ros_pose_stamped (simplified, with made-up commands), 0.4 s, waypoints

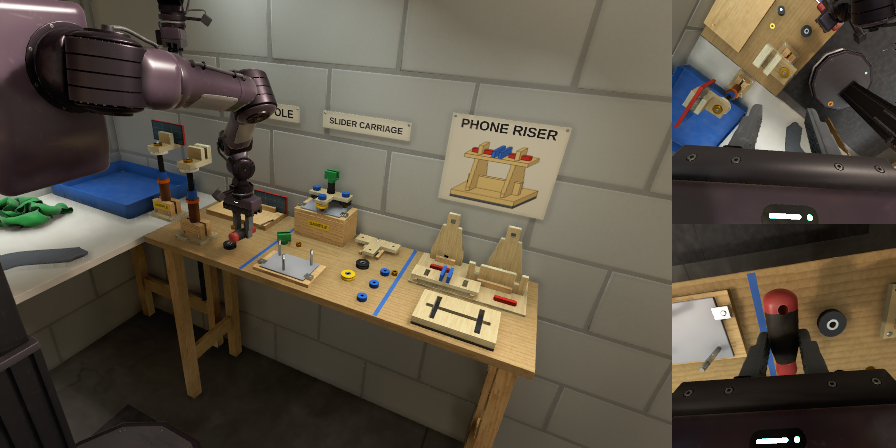R 533 -70 81, -2 0 -100, 5 100 0, 32. L 545 137 515, 0 0 -100, -80 -60 0, 48. Base. Camera -313 -772 649, 81 38 -44, 44 -90 5
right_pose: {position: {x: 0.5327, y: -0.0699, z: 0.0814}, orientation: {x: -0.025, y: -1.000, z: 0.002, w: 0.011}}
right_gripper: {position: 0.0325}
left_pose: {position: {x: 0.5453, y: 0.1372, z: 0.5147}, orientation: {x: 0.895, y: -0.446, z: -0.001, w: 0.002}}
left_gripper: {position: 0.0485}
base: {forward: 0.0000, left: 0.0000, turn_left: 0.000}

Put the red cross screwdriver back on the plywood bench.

right_pose: {position: {x: 0.5351, y: -0.0703, z: 0.0224}, orientation: {x: -0.015, y: -1.000, z: 0.002, w: -0.001}}
right_gripper: {position: 0.0000}
left_pose: {position: {x: 0.5458, y: 0.1384, z: 0.5143}, orientation: {x: 0.895, y: -0.446, z: -0.001, w: 0.002}}
base: {forward: -0.0001, left: 0.0001, turn_left: 0.001}
